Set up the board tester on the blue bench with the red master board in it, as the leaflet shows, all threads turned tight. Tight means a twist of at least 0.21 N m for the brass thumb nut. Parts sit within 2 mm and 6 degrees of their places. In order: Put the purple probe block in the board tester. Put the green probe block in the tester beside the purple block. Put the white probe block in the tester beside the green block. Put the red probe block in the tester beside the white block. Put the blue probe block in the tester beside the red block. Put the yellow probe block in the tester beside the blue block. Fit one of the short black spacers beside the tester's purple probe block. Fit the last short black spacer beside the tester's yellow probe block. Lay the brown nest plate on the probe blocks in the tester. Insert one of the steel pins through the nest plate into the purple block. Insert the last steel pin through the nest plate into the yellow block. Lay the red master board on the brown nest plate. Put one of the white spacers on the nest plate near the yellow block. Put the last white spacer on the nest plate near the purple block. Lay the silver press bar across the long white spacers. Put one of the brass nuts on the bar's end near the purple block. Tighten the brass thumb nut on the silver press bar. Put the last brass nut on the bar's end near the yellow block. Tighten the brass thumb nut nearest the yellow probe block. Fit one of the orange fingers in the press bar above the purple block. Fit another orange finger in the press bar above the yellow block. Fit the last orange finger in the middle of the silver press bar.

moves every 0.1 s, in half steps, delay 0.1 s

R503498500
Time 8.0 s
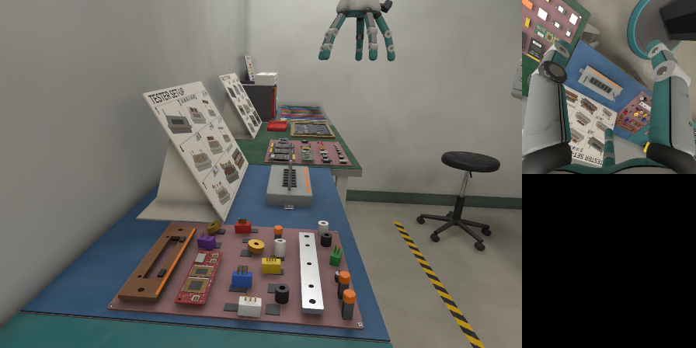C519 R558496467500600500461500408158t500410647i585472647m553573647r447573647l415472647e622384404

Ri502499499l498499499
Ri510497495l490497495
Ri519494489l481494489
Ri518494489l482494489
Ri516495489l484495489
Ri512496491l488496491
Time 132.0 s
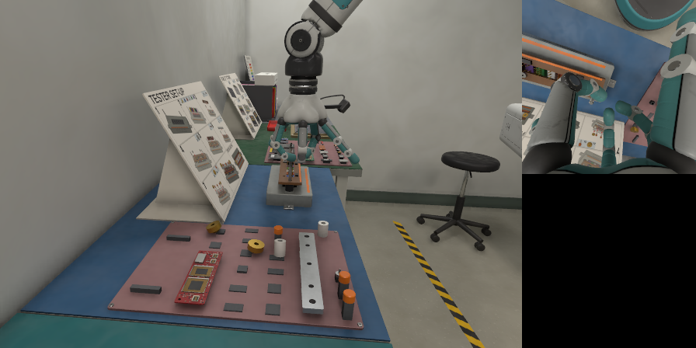C519 R525553422502600502441503420021t500481633i613463629m511514633r489515633l388464629e592419400

R517502380496470502500
R517502380496470502500
R517502380499468502500
R519502379499468502500
R519502379496468502500
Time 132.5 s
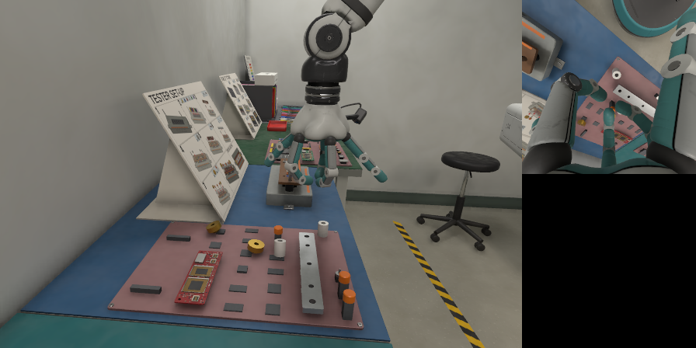C519 R528554392501600502464502407021t500481633i613463629m511514633r489515633l388464629e595416389

R515502381496470502500
R516512387497470500500
R515526397499472502500
R510546424499482502500
R506562453
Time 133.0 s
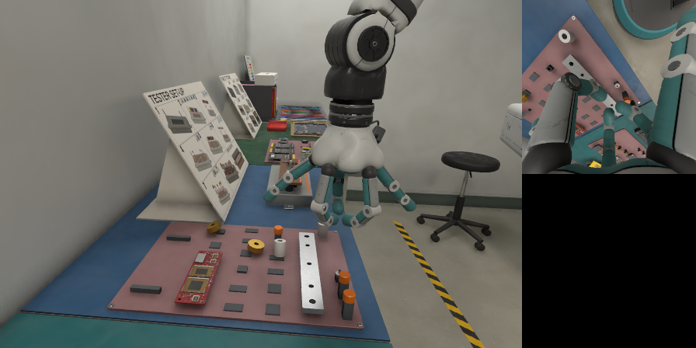C519 R532559362500600501490501400021t500481633i613463629m511514633r489515633l388464629e595416376

R505558478497498500500
R504542493
R503520500
R502504501
hold
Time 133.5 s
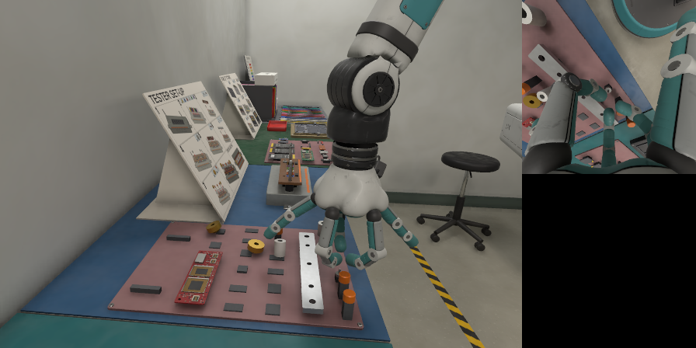C519 R533570357500600500492500400021t500481633i613463629m511514633r489515633l388464629e587422371

hold
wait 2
R503514503
R503530503
R502536501
R502530501
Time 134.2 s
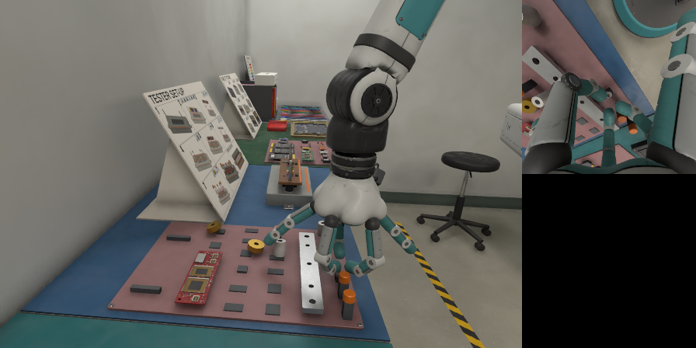C519 R533575357500600500492500400021t500481633i613463629m511514633r489515633l388464629e585424371

R503518500
hold
hold
hold
R503498503
hold
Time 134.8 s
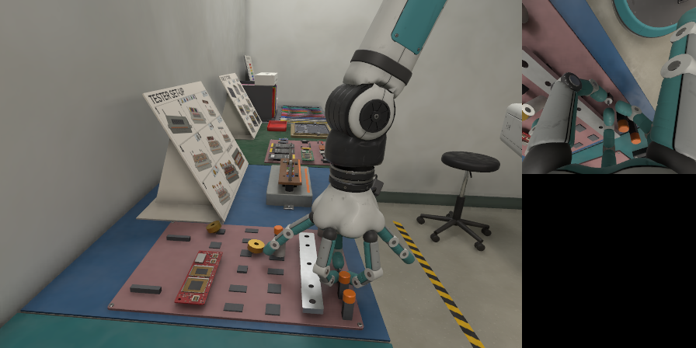C519 R533578357500600500492500400021t500481633i613463629m511514633r489515633l388464629e582427370

R503498503
R503498503
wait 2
Rt500502500m499498500r501498500
Rt500505500m497495500r503496500
Rt500505500r503496500
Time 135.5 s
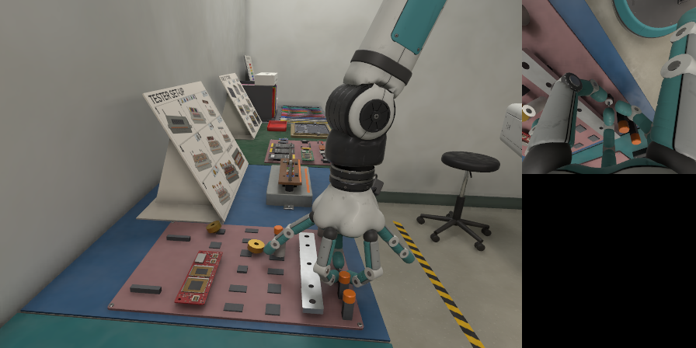C519 R533578358500600500492500400019t500482633i613463629m510514633r489515633l388464629e582427370

Rt500505500m496495499r503496500
Rt500505500m496495499r503496500
Rt500505500r503496500
Rt500505500m498497500r504496499
Rt500501499m498499499r501499499
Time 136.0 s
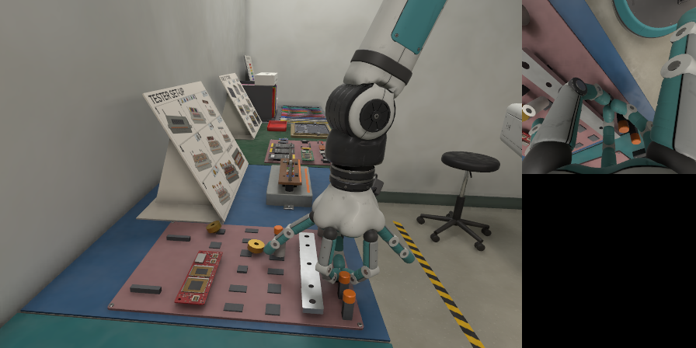C519 R533578358500600500492500400006t500489634i613463629m506508634r493509634l388464629e582427370

Rt500503496i499501501m497497496r502497496l500500501
Rt500505495i496502504m496495495r504495495l503501503
Rt500506495i493502506m496495495r504495495l506502505
Ri494502505l506502505
Ri494502505l506502505
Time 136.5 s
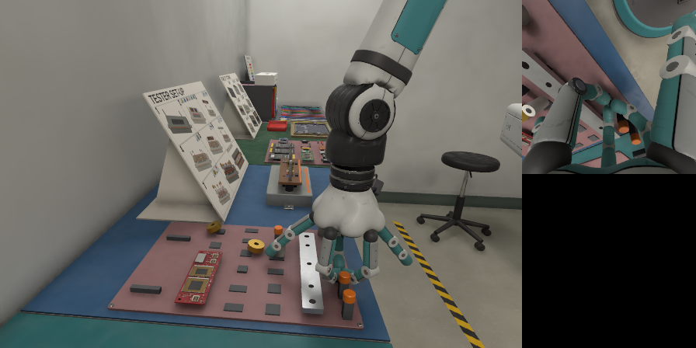C519 R533578358500600500492500400006t500489633i608465633m506508634r492509633l391465633e582427370

Ri494502505l506502505
Ri494502505l506502504
R503494503i494502504l506502504
R503478503i497501502r504496496l507502504
R503458503l507502504
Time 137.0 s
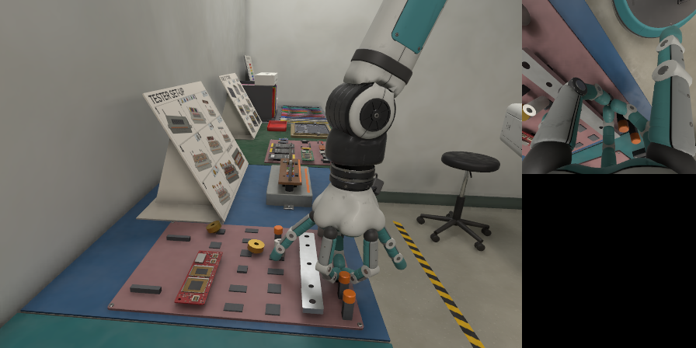C519 R533577358500600500492500400006t500489633i599468640m506508633r492509633l401468640e583426371

R499436507i497501502l507502504
R498424517l506502503
R494426547500496500500l505502503
R489438577500492500500
R482454601501488498500
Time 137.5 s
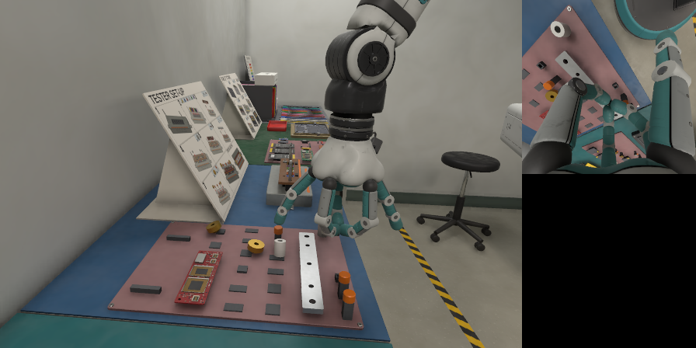C519 R532560365499600500494500400006t500489633i597469642m506508634r493509633l409471644e593418376

R478464611501486498500
R479466614500486500500
R480466615500486500500
R480466615503486500500
R480468615503484500500
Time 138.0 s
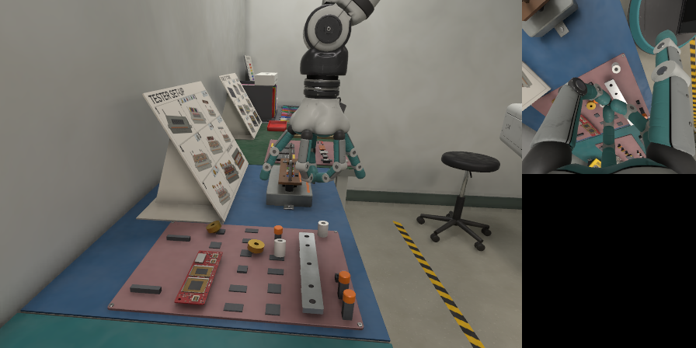C519 R526551395500600499507499400006t500489633i596469642m506508634r493509633l410471645e596415388

R480468615503484500500
R479468616500486500500
R479468616500486500500
R480472612503486500500
R482494603503488500500
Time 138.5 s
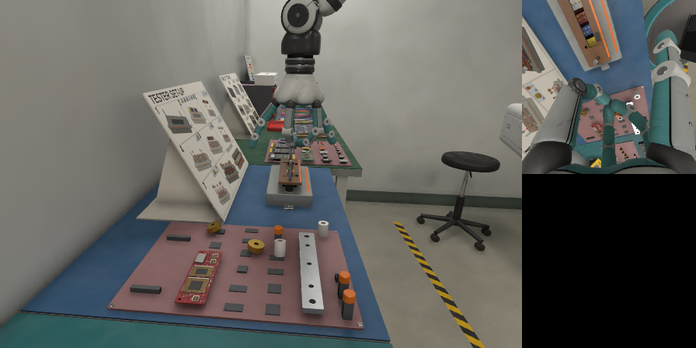C519 R519542426500600499521499402006t500489633i596469642m506508634r493509633l410471645e596416400

R484520589502490501500t500507494r504496497l501500500
R490546560
R498564530
R502570510
R502566501
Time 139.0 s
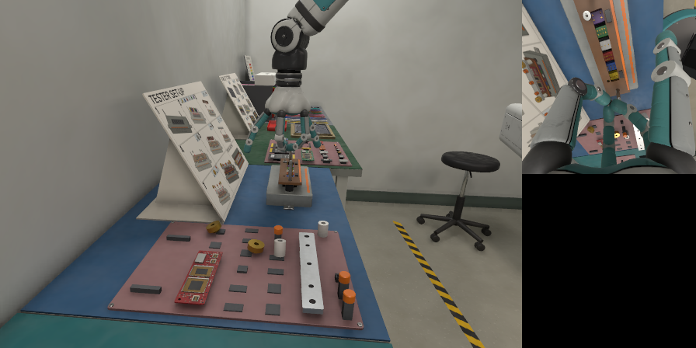C519 R516553443500600500527500404006t500490633i596469642m507508634r493510634l411471645e588424410

R501554498
R501540498
R502520501
R503504500500500500500
hold
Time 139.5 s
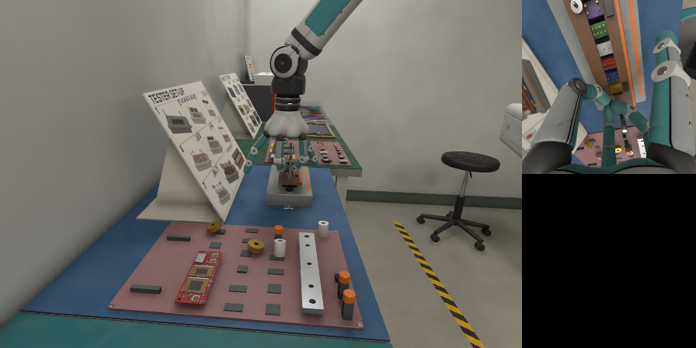C519 R516564443500600500527500404006t500490633i596469642m507508634r493510634l411471645e583430412

hold
R502498501t500506495m495494494
hold
hold
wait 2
R502504501500500503500
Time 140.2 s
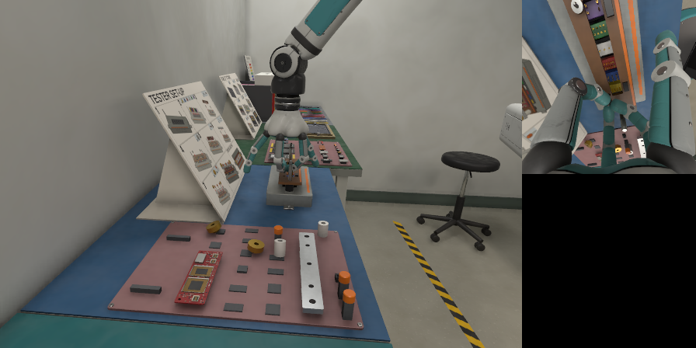C519 R516564443500600500527500404006t500490633i596469642m507508634r493510634l411471645e583430412

R502508501499500504500
R504508501
R504504501
R503502500
R503502500
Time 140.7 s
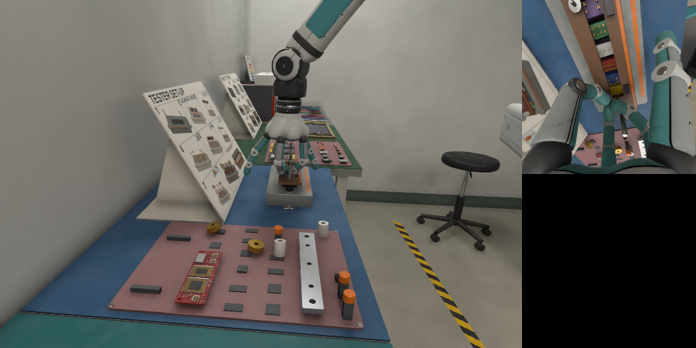C519 R516566443498600500527500404006t500490633i596469642m507508634r493510634l411471645e582430413

R503502500
R503502500
R502502501
R502502501
R502502501
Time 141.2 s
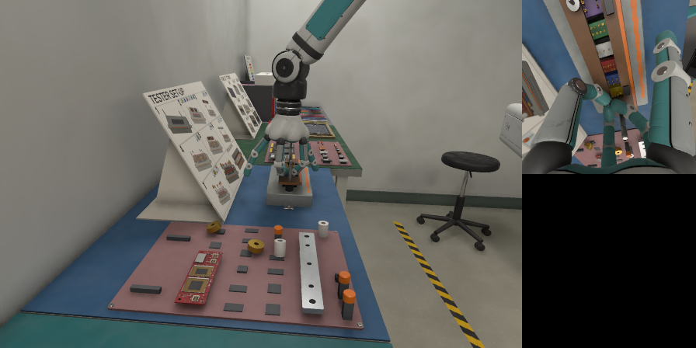C519 R516567443498600500527500404006t500490633i596469642m507508634r493510634l411471645e582431413

R503502500
hold
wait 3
Rt500504497m496495495r503497497
Rt500501499m499498499r501499499
Rt500499500m500501500r500501500
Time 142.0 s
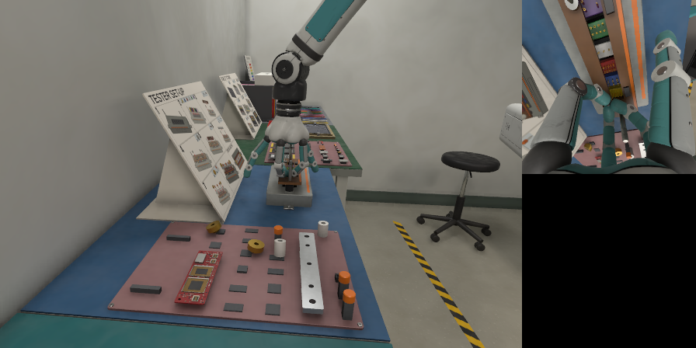C519 R516567443498600500527500404006t500490633i596469642m507508634r493510634l411471645e582431413

Rr499501500
Rt500499500m501501500
Rt500497500i506498496m502503499r498502499l491497495
Rt500493500i509497494m504506499r497505499l487496493
Ri508497494l483494490
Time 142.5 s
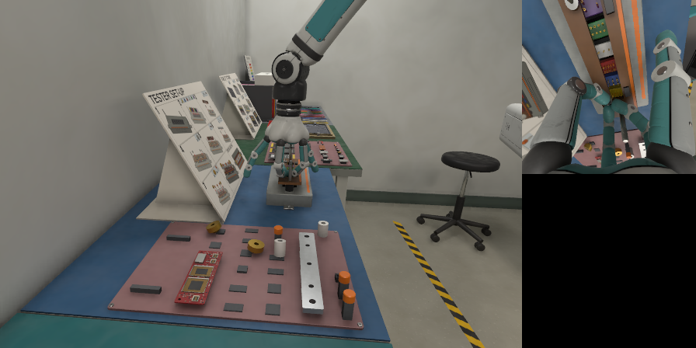C519 R516567443498600500527500404011t500487633i599468640m508510633r491511633l407470643e582431413

Ri506498495l486495490
Ri504499497l490497492
Ri505499496
Rl498499498
Ri504499497
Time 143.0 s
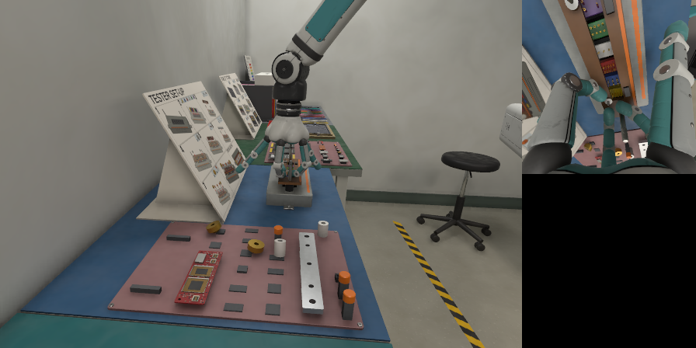C519 R516567443498600500527500404021t500482633i606466636m511515633r489515633l393465634e582431413

Ri504498497
hold
Ri504498496
R502490501
R502482501
R503478500i504499496
